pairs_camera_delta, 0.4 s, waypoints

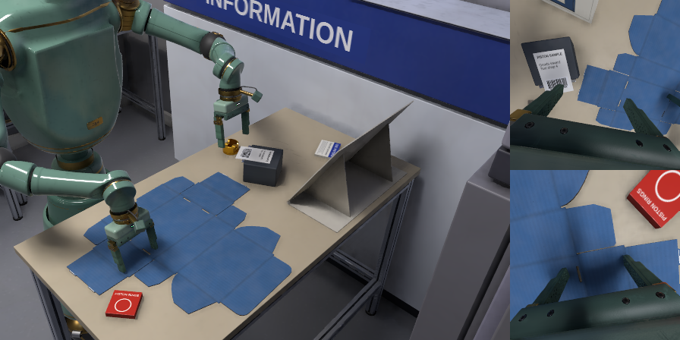R -310 228 1286, 14 88 46, -62 44 -65, 99. L -64 -101 1465, 5 90 43, -58 38 -72, 110. Base. Camera 961, 3 -81 -58

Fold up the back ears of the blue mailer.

R: position x=-43 y=-19 z=+40 rotation rx=+0.5 ry=-4.3 rz=-2.2 grip=+1 | L: position x=+0 y=+0 z=+0 | base forward=+0 left=+0 turn_left=+0.0
